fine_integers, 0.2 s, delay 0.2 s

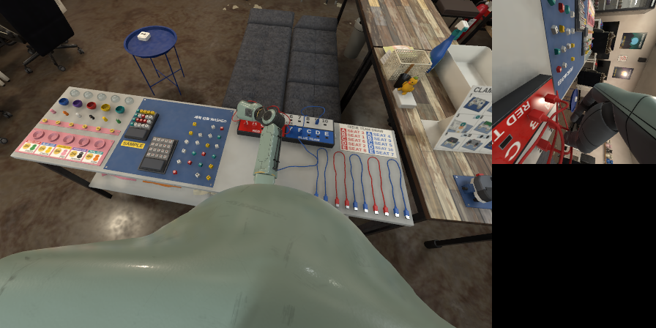R 779 156 101, 82 4 -57, -6 100 -1, 12, tips 19 34 149, 21 78 150, 8 53 87, -13 48 80. Base. Camera 93 15 846, 45 10 -88, 23 -97 0
77893,15621,10066,-651,21786,247,1164,1944,3445,14871,2071,7782,15031,800,5256,8731,-1334,4823,7997,0,0,0

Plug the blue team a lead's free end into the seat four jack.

72185,13988,15505,273,22646,309,1150,1960,3405,14886,2039,7827,15045,797,5248,8979,-1334,4855,7976,1,0,0
